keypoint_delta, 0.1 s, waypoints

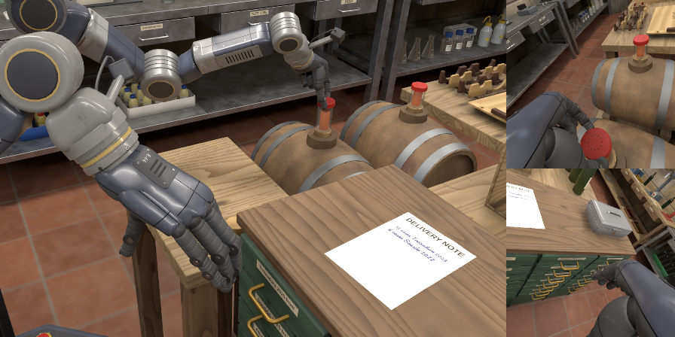R -68 392 432, 0 100 0, 98 0 -21, 96, tips 15 -12 123, 21 106 124, 4 106 125, -13 107 122, -28 104 102. L 198 550 1192, 34 94 -11, -28 -1 -96, 26, tips 15 -17 125, 15 -71 125, 6 -45 63, -10 -43 56, -22 -42 51. Base. Camera 714, 2 54 84, 100 -3 0

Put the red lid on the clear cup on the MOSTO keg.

R500500500500501499500500499 L500507502505501514496501484t501490499i501510498m500500500r500501500l500500500 B500500499
